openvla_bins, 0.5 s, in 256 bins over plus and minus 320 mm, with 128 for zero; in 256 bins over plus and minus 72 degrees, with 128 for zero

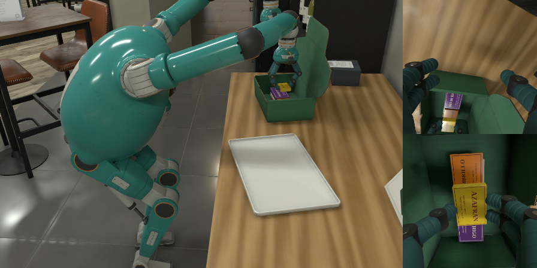R 307 -184 1507, 4 88 48, -100 7 -5, 34, tips 0 -24 144, 12 26 146, -12 27 146. L 293 -374 1681, 11 88 45, 97 -20 16, 78, tips 0 48 146, 12 -47 147, -12 -47 147. Base. Camera 1487, -3 -86 -50

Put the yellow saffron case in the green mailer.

128 138 139 128 128 128 71 128 119 131 128 136 130 128 136 130 128 128 128 128 128 128 159 128 128 128 128 128 128 128 128 128 128 128 128
